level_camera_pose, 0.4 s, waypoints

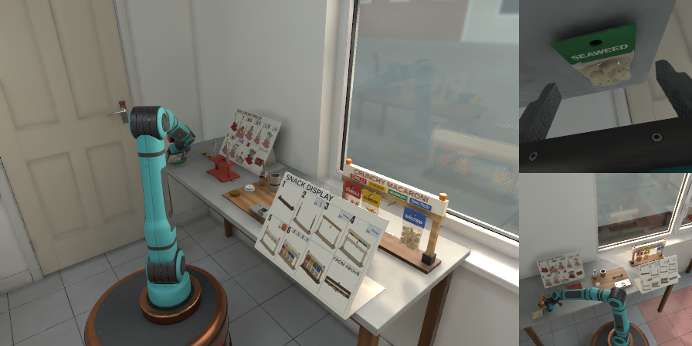R -495 727 1828, -43 71 56, -79 0 -61, 98. Base. Camera 779, -1 42 91, 100 2 0
R376682707457571556421500439098 B500500500

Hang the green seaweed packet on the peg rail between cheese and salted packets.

R375690709457571556421500439098
